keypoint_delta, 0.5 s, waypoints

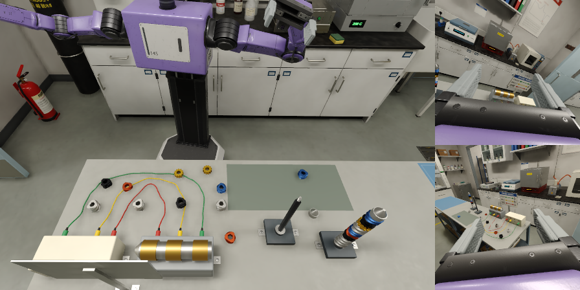R -755 300 714, 63 6 -78, -77 -10 -63, 94. L 169 222 540, -21 6 -97, -93 -31 18, 94. Base. Camera 1562, 1 76 64, 100 -1 0

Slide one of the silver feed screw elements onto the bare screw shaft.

R500502491500502500500503500 L500502492500502500500502500 B621507569
